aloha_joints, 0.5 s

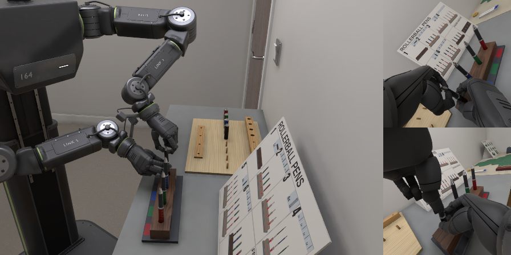R joints 20 7 -69 96 -37 -64 138, 468 122 72, 49 69 -53, 81 -58 0, 7, tips 13 29 105, 20 48 106, 6 50 105, -9 36 47, -18 35 43. L joints 93 36 -125 124 29 -74 112, 467 123 118, 8 5 -100, -99 -7 -8, 0, tips 15 -31 89, 15 -51 91, 6 -37 59, -8 -33 55, -18 -33 49. Torso joints 798. Base. Camera 977 -480 616, -51 73 -46, 81 58 2
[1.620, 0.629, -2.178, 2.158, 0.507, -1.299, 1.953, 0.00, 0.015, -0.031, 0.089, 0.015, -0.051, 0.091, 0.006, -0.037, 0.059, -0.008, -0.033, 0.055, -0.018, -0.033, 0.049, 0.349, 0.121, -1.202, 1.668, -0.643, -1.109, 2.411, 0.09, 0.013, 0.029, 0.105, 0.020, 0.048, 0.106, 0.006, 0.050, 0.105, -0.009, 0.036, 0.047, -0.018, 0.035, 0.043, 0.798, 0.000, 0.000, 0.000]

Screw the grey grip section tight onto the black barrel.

[1.619, 0.628, -2.178, 2.157, 0.507, -1.299, 1.953, 0.00, 0.014, -0.043, 0.084, 0.018, -0.038, 0.085, 0.006, -0.037, 0.059, -0.008, -0.033, 0.055, -0.018, -0.033, 0.049, 0.348, 0.123, -1.202, 1.671, -0.643, -1.109, 2.411, 0.00, 0.015, 0.046, 0.098, 0.018, 0.039, 0.102, 0.004, 0.041, 0.101, -0.009, 0.035, 0.047, -0.018, 0.035, 0.043, 0.798, 0.000, 0.000, 0.000]
